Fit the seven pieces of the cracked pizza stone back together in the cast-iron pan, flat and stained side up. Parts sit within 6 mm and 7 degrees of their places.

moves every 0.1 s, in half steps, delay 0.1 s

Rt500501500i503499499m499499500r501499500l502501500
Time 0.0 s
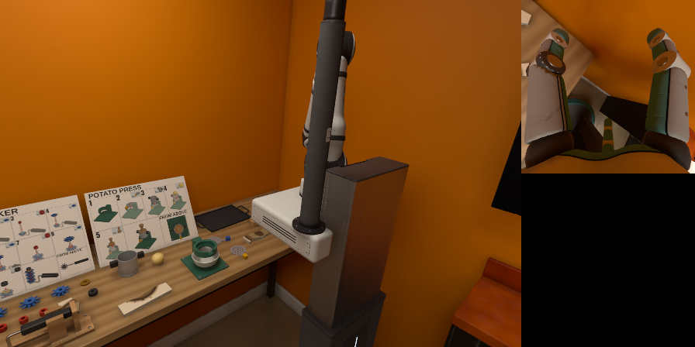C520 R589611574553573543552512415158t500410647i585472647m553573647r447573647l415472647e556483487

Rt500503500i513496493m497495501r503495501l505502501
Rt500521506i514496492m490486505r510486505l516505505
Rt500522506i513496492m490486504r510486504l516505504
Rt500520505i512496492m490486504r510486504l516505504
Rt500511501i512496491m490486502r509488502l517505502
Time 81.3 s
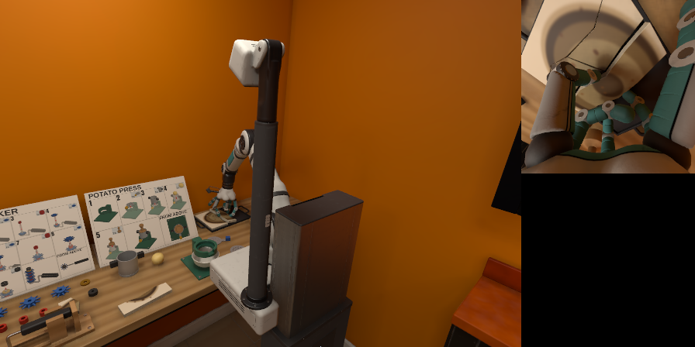C520 R460685599491599491583512554049t500469645i612463629m519528648r480527649l520507593e498567525

Rt500483504m506508502r494508502
Rt500484503m506508502r494508502
R501500497t500484502m505506501r495507501
Rt500487500m504504500r496505500
Rt500488499m503503499r497504499
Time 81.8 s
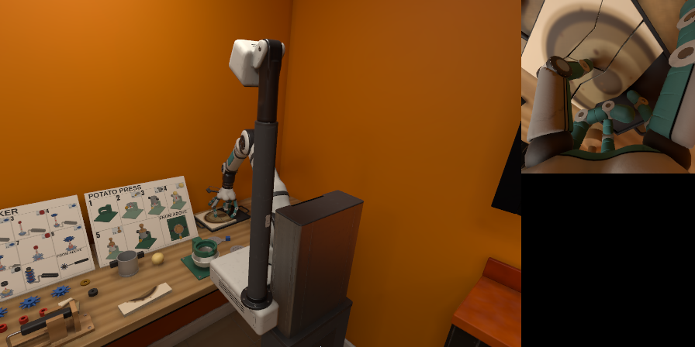C520 R460685599491599491583512554079t500447648i612463629m525535650r473537651l520507593e498567525

Rt500489499m503503499r497504499
Rt500493499m503503499r497504499
Rm503503499r496505499
Rm504503499r496506499
Rm504504499r496506499
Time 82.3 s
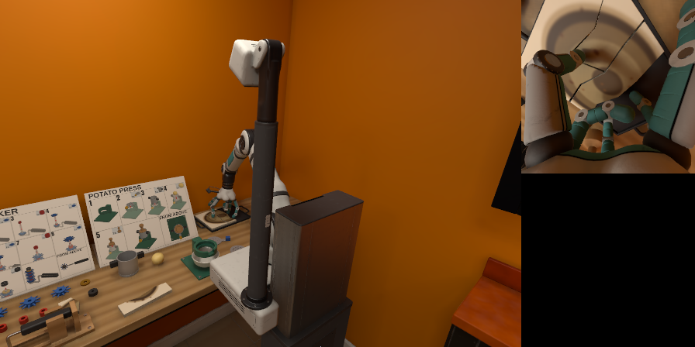C520 R460685599491599491583512554094t500436647i612463629m529539648r469543649l520507593e498567525

Rm505507500r495506500
Rm505508500r495506499
R496498495500504500500m505509500r495506499
R492500492500508500500m505510500r496506499
R490500491500510500500m504510500r497505499
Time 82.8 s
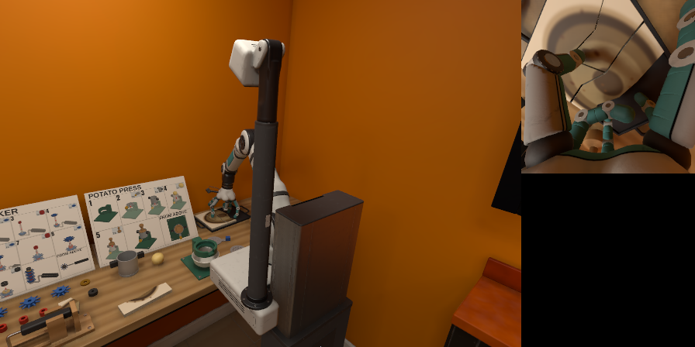C520 R459685598491599492585512551109t500436647i612463629m535548648r462552648l520507593e497566525

R490500491500508500500m505509500
R490500491500508500500m505508499
R490500491498508501500m506506499
R493500494m506504498
R497500497501502502500m505499499
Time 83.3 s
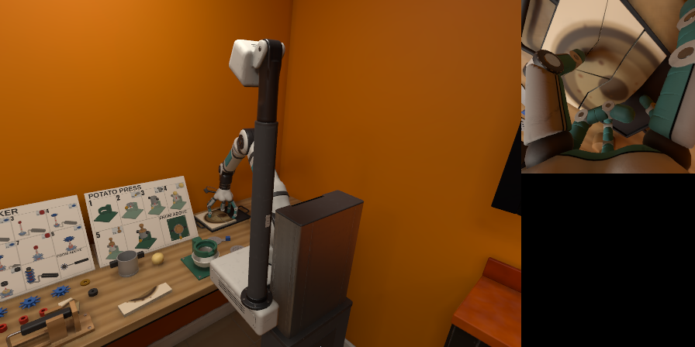C520 R456685596491599492588512546118t500436647i612463629m540557647r461554647l520507593e496566524

Rm503495499
Rm499491500
R504494498m495491501
R504488500498498501500m495498501
R504480500t500499500m497502501
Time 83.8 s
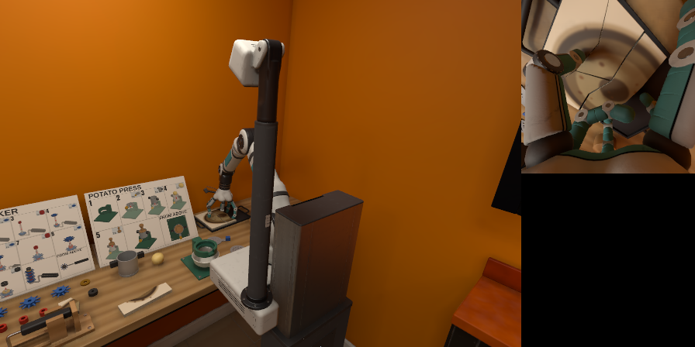C520 R456684596490599492588513546113t500436647i612463629m539549647r461554647l520507593e497565523

R504470498m499504500
R502460495502498499500
R507450486503492501500
R517434458508472503500r500500499
R526420428515454504500
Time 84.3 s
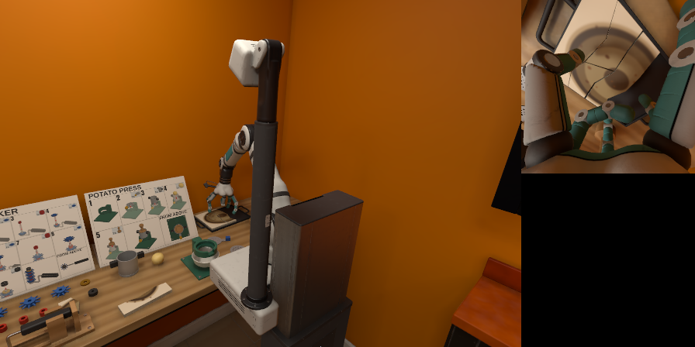C520 R458673593490599494583512555115t500435647i612463629m538553647r461554647l520507593e500557516

R524424405523442503500
R521440397529434503500
R514456392534428503500
R507464388536426502500
R497470386538424501500
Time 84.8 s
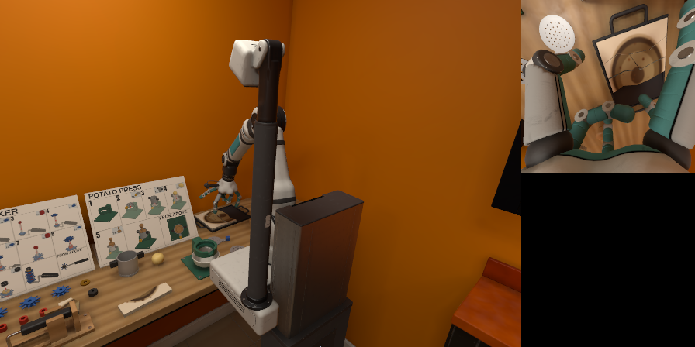C520 R462658566484598515536492593115t500435647i612463629m538553647r461554647l520507593e512538484

R489474387539422499500
R478480388537422495500
R467484388534420492500
R455488389528418490500
R445490391522414484500
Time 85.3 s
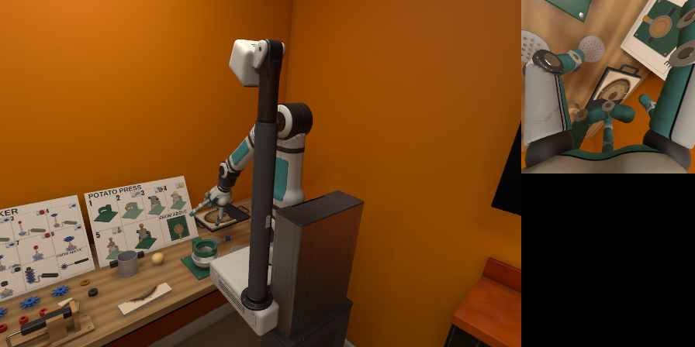C520 R453653533470591530457459581115t500435647i612463629m538553647r461554647l520507593e527534458

R434494391518414481500
R426496393517412484500
R418500394518412490500
R412500396520414496500
R404504398521414498500
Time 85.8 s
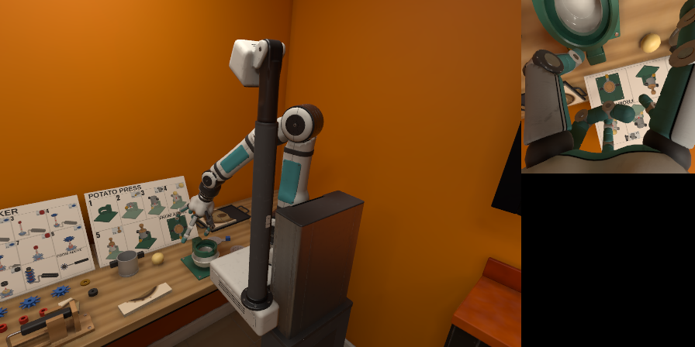C520 R435652507461590521413457524115t500435647i612463629m538553647r461554647l520507593e531534458

R400506399521412493500
R395510402519414488500t500499500
R391512403519414483500
R390514406517416478500
R390516410515416474500
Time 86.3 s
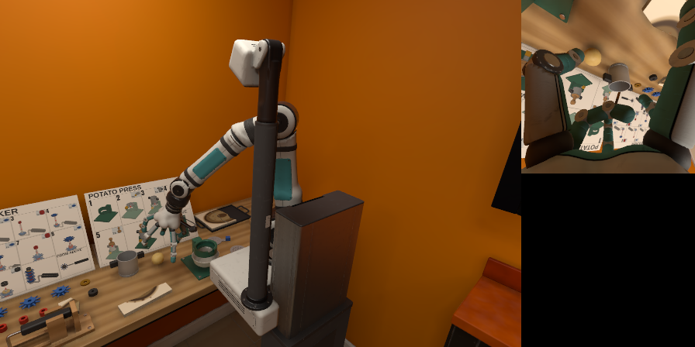C520 R407655480462592507420472446116t500435647i612463629m538553647r461554647l520507593e511535464

R391520414514418472500
R395524417513420470500
R397530418512420471500
R403534420510420472500
R409540424507424475500
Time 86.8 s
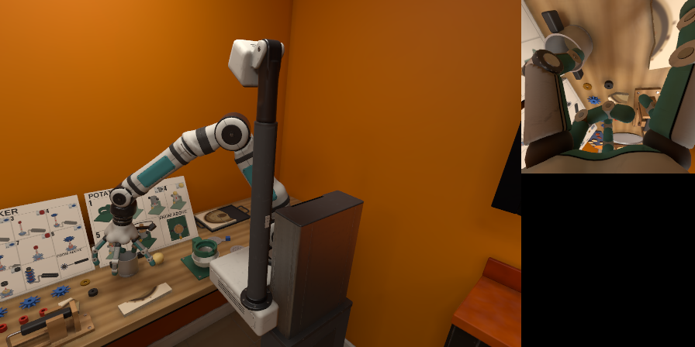C520 R380663457487599500476497403116t500435647i612463629m538553647r461554647l520507593e476548460

R415548430504428479500
R432554442503438486500
R453556457501456493500
R473548472499474498500
R488534488500488500500
